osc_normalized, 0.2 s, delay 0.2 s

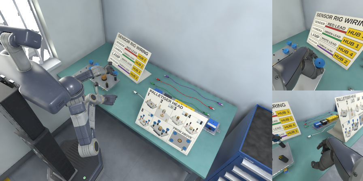R 379 -220 114, 56 33 -76, 48 -88 -3, 32, tips 15 14 124, 16 79 125, 6 43 74, -10 40 66, -21 39 60. L 585 -121 140, 41 -45 -79, -74 -68 1, 19, tips 19 -24 124, 16 -70 125, 6 -45 63, -10 -43 56, -22 -42 51. Base. Camera -297 -754 1176, 59 29 -76, 48 -88 4

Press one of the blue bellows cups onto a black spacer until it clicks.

[0.000, 0.000, 0.000, 0.000, 0.000, 0.000, 0.34, 0.000, 0.000, 0.000, 0.000, 0.000, 0.000, 0.000, 0.000, 0.000, 0.000, 0.000, 0.000, 0.000, 0.000, 0.000, -0.001, 0.005, -0.005, 0.000, 0.000, 0.000, 0.93, 0.000, 0.000, 0.000, 0.000, 0.000, 0.000, 0.000, 0.000, 0.000, 0.000, 0.000, 0.000, 0.000, 0.000, 0.000, 0.000, 0.000, 0.000]
